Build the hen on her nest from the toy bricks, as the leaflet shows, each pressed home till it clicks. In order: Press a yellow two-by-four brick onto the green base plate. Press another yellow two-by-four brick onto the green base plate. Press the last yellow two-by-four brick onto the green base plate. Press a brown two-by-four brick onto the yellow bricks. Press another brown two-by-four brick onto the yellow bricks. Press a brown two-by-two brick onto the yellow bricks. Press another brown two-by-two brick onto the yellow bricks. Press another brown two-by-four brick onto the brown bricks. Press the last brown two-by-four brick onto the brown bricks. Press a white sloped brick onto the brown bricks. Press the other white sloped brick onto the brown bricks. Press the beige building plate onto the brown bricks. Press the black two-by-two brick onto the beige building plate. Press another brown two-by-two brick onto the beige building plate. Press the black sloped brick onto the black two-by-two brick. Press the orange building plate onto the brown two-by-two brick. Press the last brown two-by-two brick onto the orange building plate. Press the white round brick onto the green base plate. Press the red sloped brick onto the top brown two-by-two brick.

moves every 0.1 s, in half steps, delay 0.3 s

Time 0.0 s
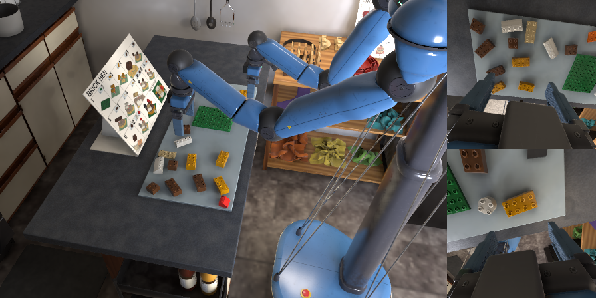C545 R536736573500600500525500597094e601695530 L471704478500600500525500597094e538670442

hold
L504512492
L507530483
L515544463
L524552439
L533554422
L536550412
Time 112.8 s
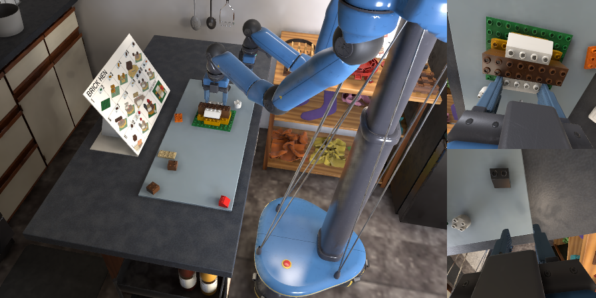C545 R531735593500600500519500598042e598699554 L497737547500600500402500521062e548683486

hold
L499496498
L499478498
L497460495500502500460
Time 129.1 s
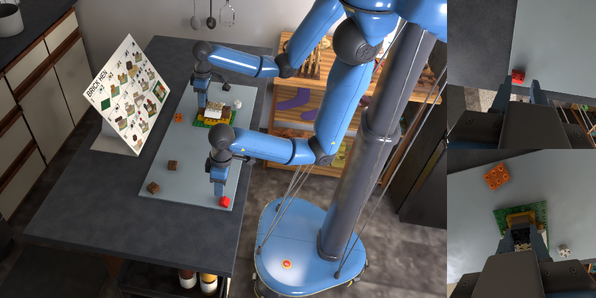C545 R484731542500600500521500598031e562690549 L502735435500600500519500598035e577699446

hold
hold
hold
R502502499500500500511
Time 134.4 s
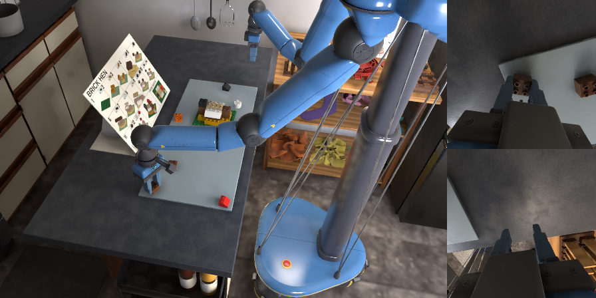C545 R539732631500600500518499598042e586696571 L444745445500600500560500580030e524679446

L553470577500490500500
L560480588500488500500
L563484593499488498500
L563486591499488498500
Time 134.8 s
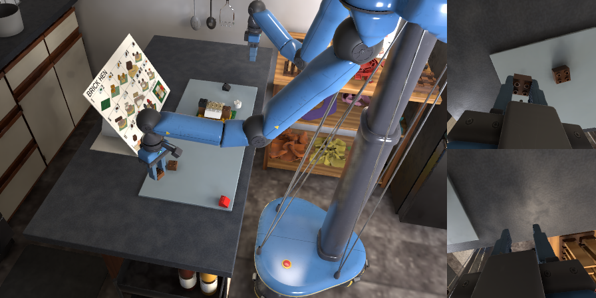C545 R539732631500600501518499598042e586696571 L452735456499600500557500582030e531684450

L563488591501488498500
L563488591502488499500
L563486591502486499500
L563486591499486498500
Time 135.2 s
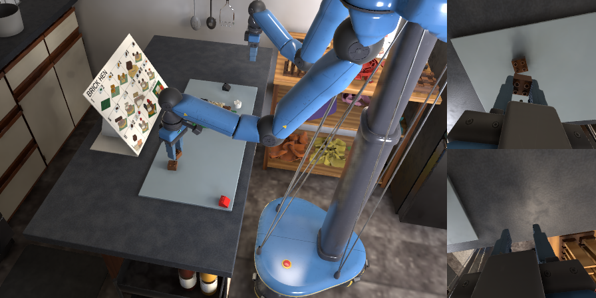C545 R539732631500600500519499598042e586696571 L466732476500600499549501587030e541689457

L561486592499488498500
L561490592502488499500
L563494591502488499500
L563496591502488499500
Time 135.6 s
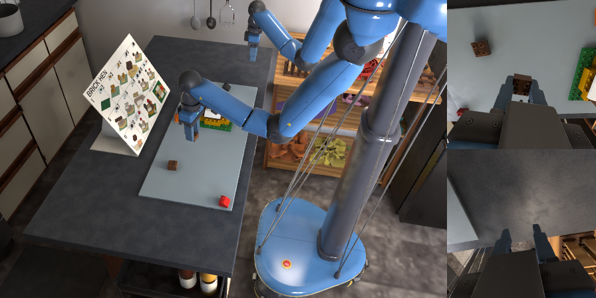C545 R539732631500600501518499598042e586696571 L479729496500600499540501592030e548692462

L561496592502488499500
L560494590500488500500
L560494588500488500500
L557494586501488498500
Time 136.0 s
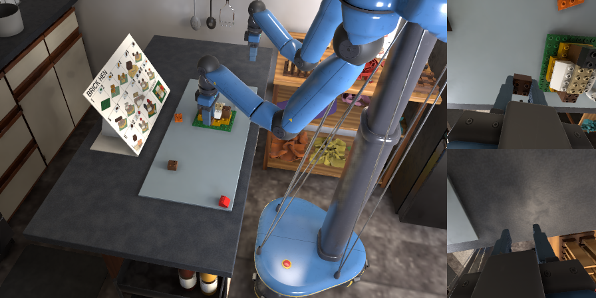C545 R539732631500600501518499598042e586696571 L493727516500600500531500595030e553692468

L547500570501490498500
L533506549502494499500
L517510525
L505514505
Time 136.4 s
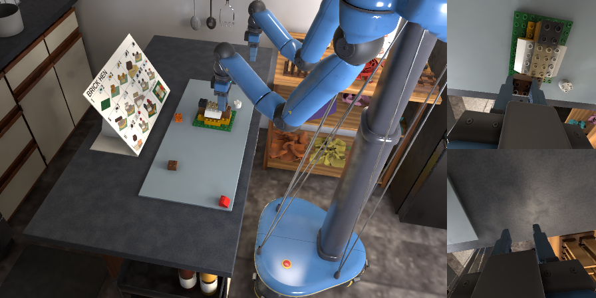C545 R539732631500600500519499598042e586696571 L506727534500600499523501597030e555690476

L499510498500500500500
hold
L500500500
hold
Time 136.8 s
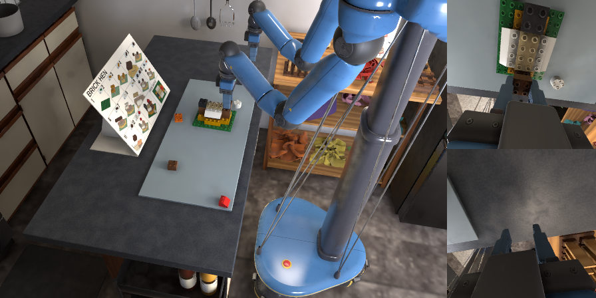C545 R539732631500600501518499598042e586696571 L508729537500600500522500598030e556690477

hold
hold
L498500501
L494502502500498500500
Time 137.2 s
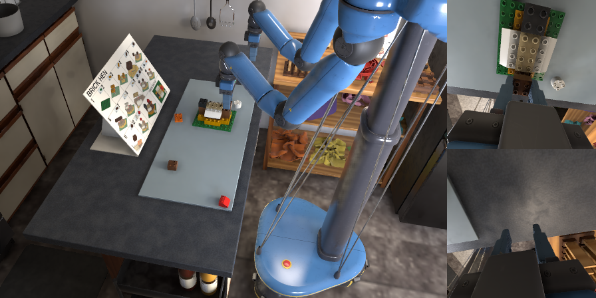C545 R539732631500600500519499598042e586696571 L508729537500600500522500598030e556690477

L494506502
L498508501
L500512500
L501516498
L502520499
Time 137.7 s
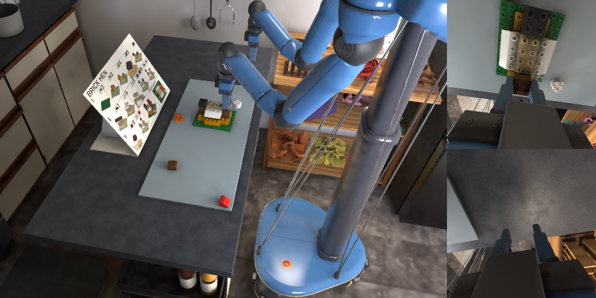C545 R539732631500600500518499598042e586696571 L507730537500600500521500598030e556690477

L502526499
L502524499
hold
L501512498
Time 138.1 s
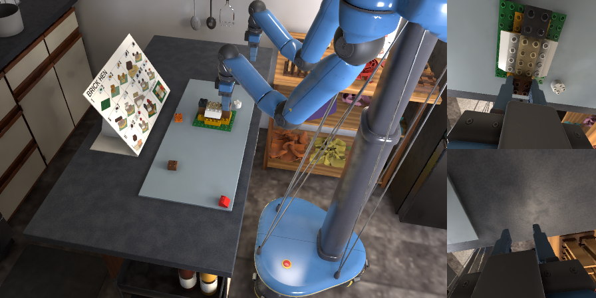C545 R539732631500600501518499598042e586696571 L507732537499600500521500598030e556690477

L501500498
L502496499
hold
hold
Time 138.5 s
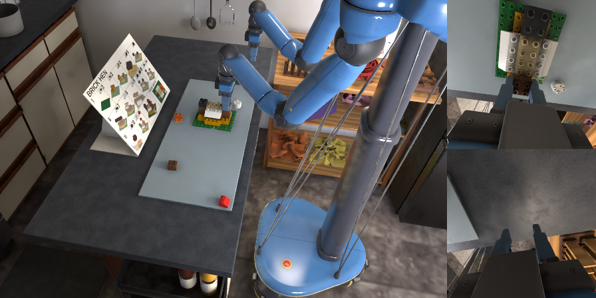C545 R539732631500600500519500598042e586696571 L507732537500600500521500598030e556690477

hold
hold
hold
L498498501500500500511
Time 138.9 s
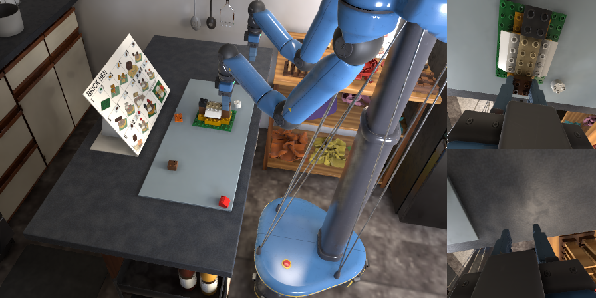C545 R539732631500600500519499598042e586696571 L507731537500600500521500598030e556690477

hold
hold
hold
L502498499
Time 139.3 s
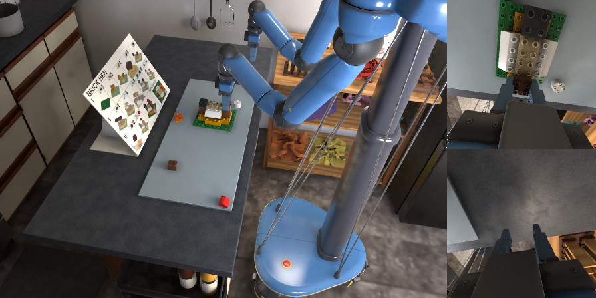C545 R539732631500600500518499598042e586696571 L507731537500600500521500598031e556690477

L502480499
L500464500
L500472500
hold
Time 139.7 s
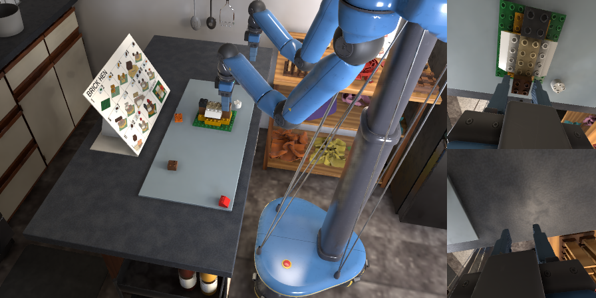C545 R539732631500600500518499598042e586696571 L507729537500600500521500598041e556690477

hold
hold
hold
B500499500
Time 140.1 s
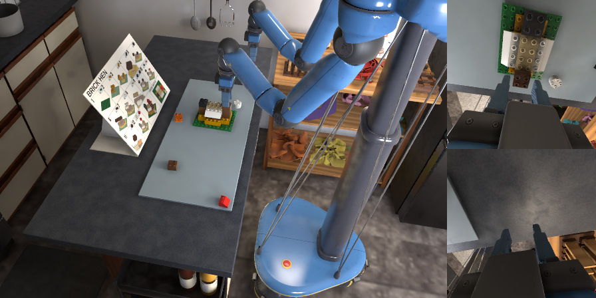C545 R539732631500600500518499598042e586696571 L507726537500600500521500598041e555689478

B500492500
B500481500
B501470501
B501465501
B500466501
B500473500
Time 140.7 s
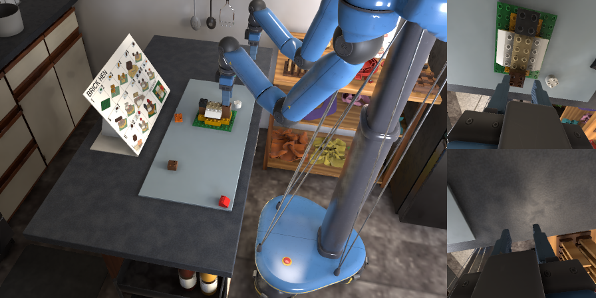C545 R540731637500600501518499598042e587696578 L508726543500600500521500598041e556689485

B500485500
hold
R498490484
hold
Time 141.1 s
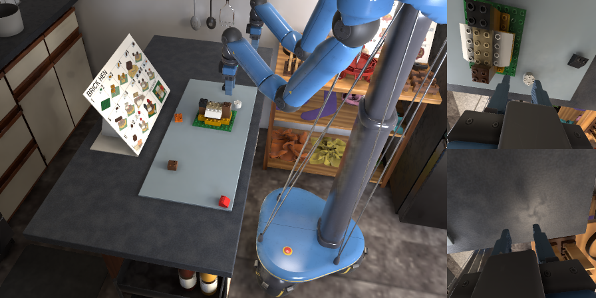C545 R542733652500600500518500598042e589696590 L511726558500600499521501598041e559689497

hold
hold
hold
hold
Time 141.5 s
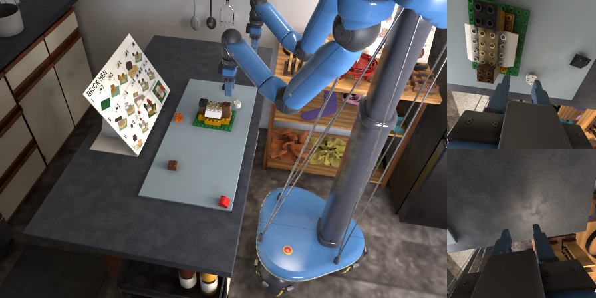C545 R541731648500600501518499598042e589696589 L510726554500600500520500598041e559689496

hold
hold
L500500498500500500505
L498504523500502500500
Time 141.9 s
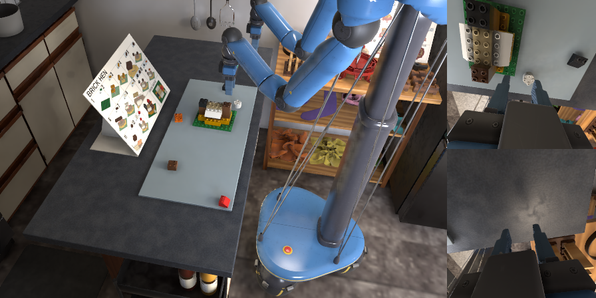C545 R542732650500600500518500598042e589696589 L510726556500600499521500598041e559689496

L496508550500506500500
L496512571500508500500
L493516584500508500500
L491524587502508500500
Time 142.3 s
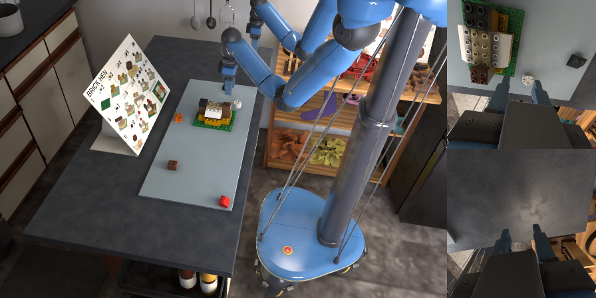C545 R542732649500600501518499598042e589696589 L510727560500600500523500597041e557688500

L491532585502510501500
L493536578502510501500
L493536570502508500500
L495534553
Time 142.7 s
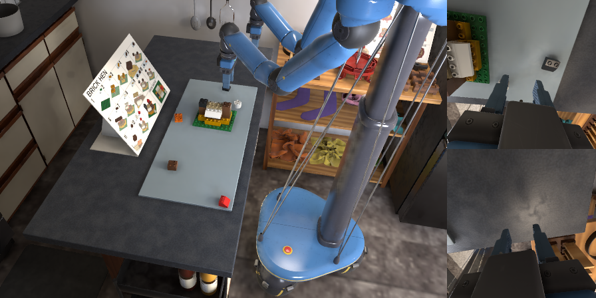C545 R542732650500600501518499598042e589696589 L508734581500600500530500595046e552678513

L497530536502504501500
L498518517
hold
hold
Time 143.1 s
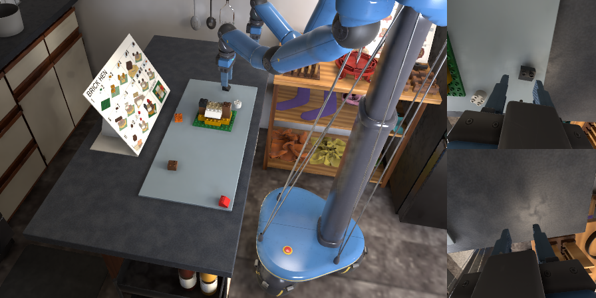C545 R542732650500600500518499598042e589696589 L507741592500600500534500594046e548667524

L501500498
hold
hold
L500500502
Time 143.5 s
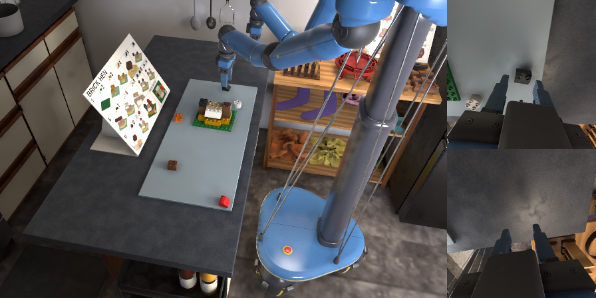C545 R542732650500600501518499598042e589696589 L507741591500600501534499594046e548666524

L500500502
L500500502
hold
hold
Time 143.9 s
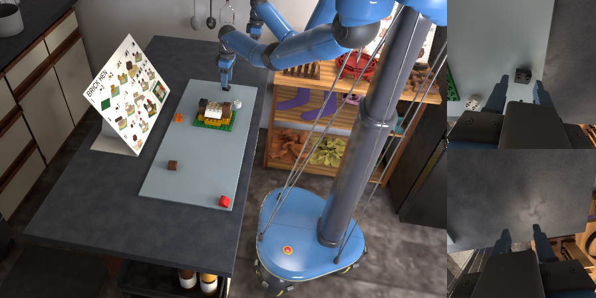C545 R542732650500600500518500598042e589696589 L507741592500600501534499594046e548666524

L500518500
L499536502498500500500
L499534502
L500520502
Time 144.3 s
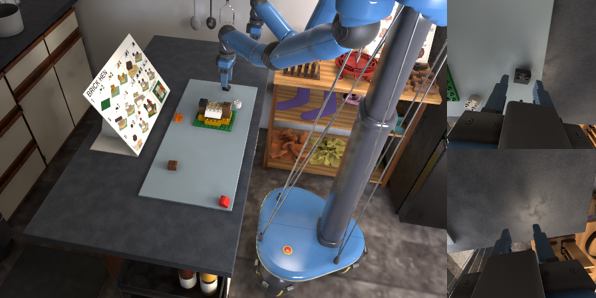C545 R542732650500600501518499598042e589696589 L507744592500600500534500594046e547665525

hold
hold
L500500498500500500460
L500500498500500500460
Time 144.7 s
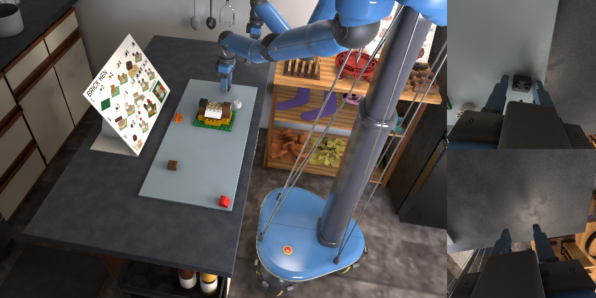C545 R542732650500600500518499598042e589696589 L507748592500600500534500594046e546660529

L500500500500500500460
hold
L500500500500500500468
L500498500
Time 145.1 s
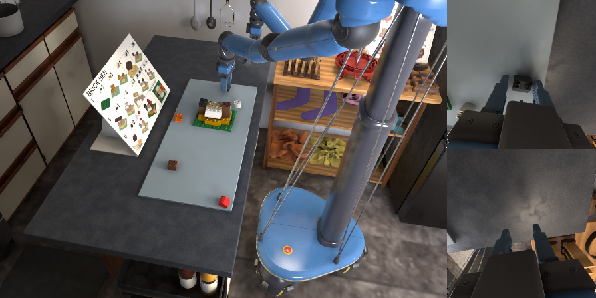C545 R542732650500600500518499598042e589696589 L507748592500600500534500594032e546660529

L500494500
L500470500
L499446494
L488440470500498500500
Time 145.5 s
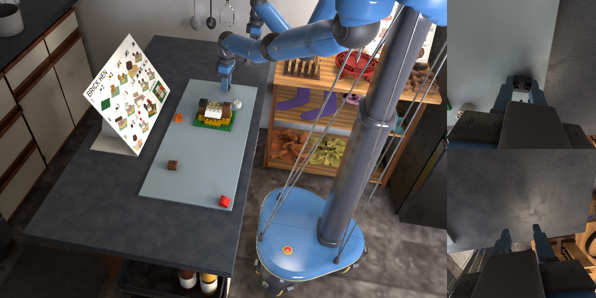C545 R542732650500600500518499598042e589696589 L507748592500600500534500594030e546660529

L475446444500496500500
L466454422500494498500
L461460411500492498500
L460464407498492500500
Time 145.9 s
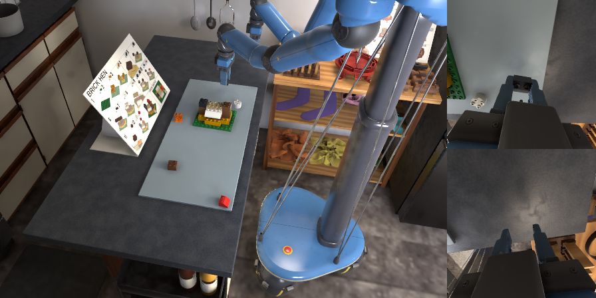C545 R542732650500600500518500598042e589696589 L504736587500600500532500595030e548671520

L460466407498494500500
L458466408498494499500
L458468408498492499500
L459476411500492500500
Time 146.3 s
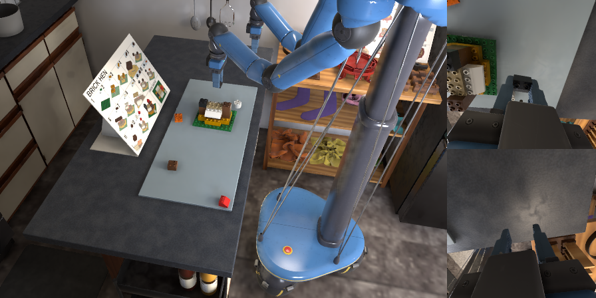C545 R542732650500600500518500598042e589696589 L494726565500600501527499596030e547680507

L462490417500494500500
L471508433498496500500
L480518454
L490514478498498500500
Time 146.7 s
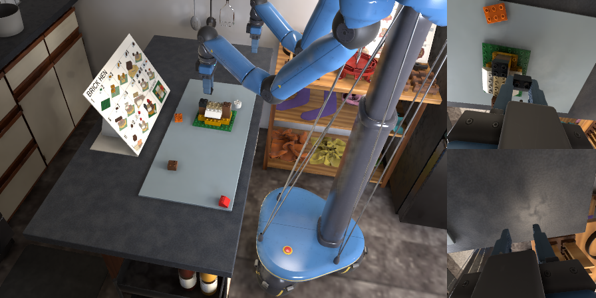C545 R542732650500600500518500598042e589696589 L486723546500600501522499598030e545683498

hold
hold
hold
L498498500
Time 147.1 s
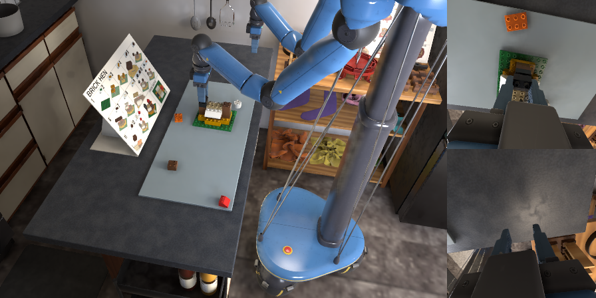C545 R542732650500600500518499598042e589696589 L484725542500600500521500598030e545685495

L494498500
hold
L500502500
L502506501
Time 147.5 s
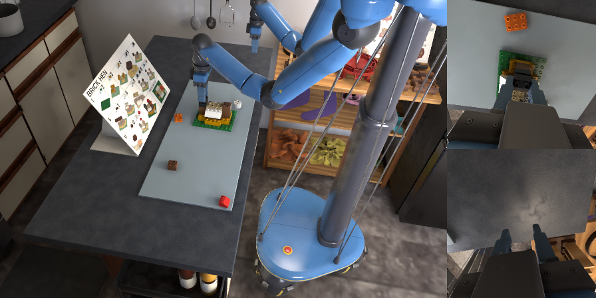C545 R542732650500600500518499598042e589696589 L483725542500600500521500598030e545684495

L502510501
L500516500
L500524500
L500530500
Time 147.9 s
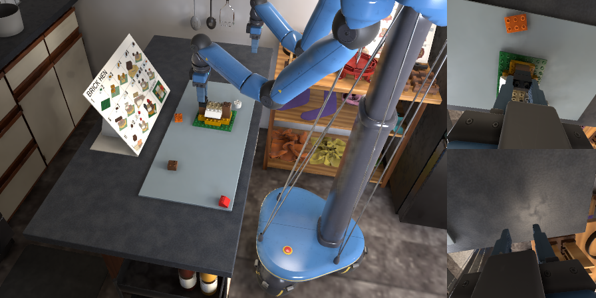C545 R542732650500600501518499598042e589696589 L483725542500600500521500598030e545684495

L502536500
L502538500
L502534500
L502524500
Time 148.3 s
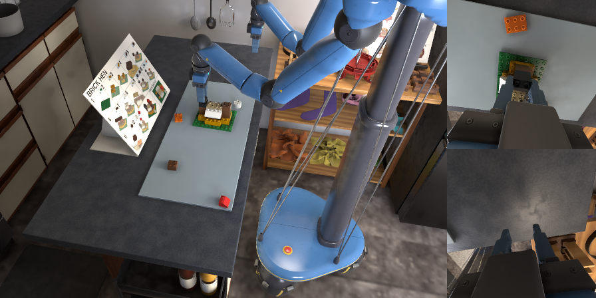C545 R542732649500600501518499598042e589696589 L483726542499600500521500598031e544684495

L502512500
L502508500
hold
hold
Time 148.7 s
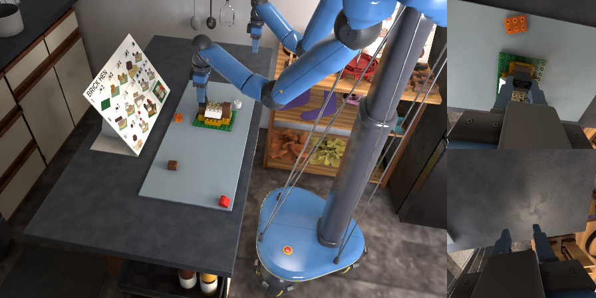C545 R542732650500600500518499598042e589696589 L483726542499600500521500598030e545684495

hold
L502502500
L500494500
L500492500500500500500
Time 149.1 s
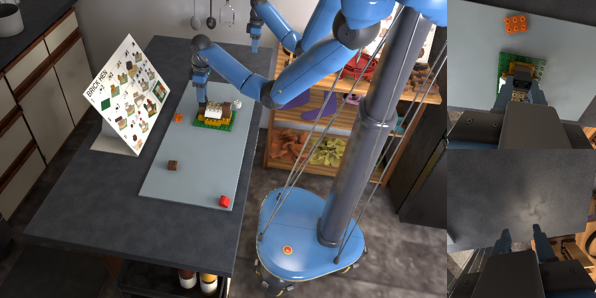C545 R542732650500600501518499598042e589696589 L483726542499600500521500598030e545684495

L500492500
hold
hold
hold
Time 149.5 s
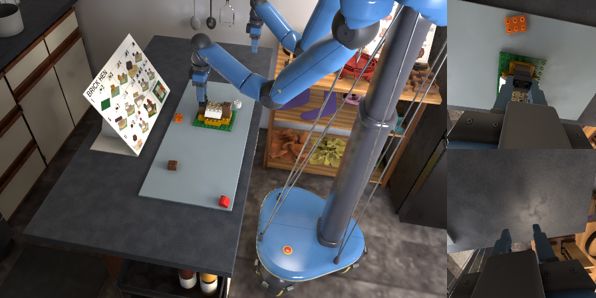C545 R542732650500600500518499598042e589696589 L483725542500600500521500598030e545684495

hold
hold
hold
L502504500
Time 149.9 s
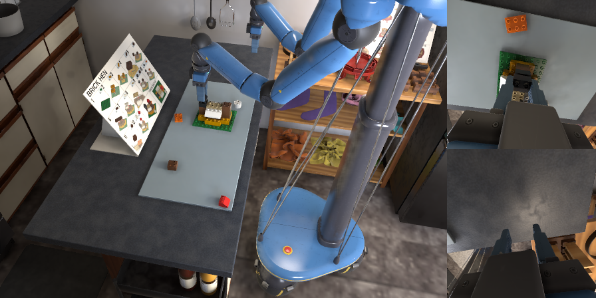C545 R542732650500600501518499598042e589696589 L483724542499600500521500598030e545684495

L504506499
L504508499
L502510500
L500514500
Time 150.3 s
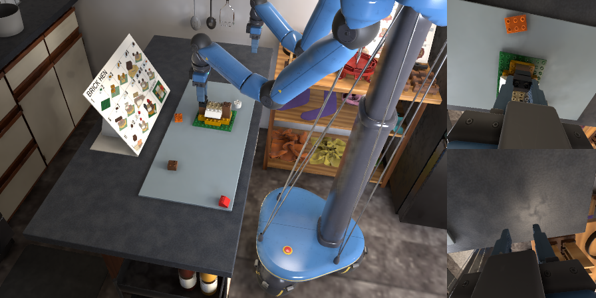C545 R542732650500600500518499598042e589696589 L483725542499600500521500598030e545684495

L500520500
L500528500
L500536500
hold
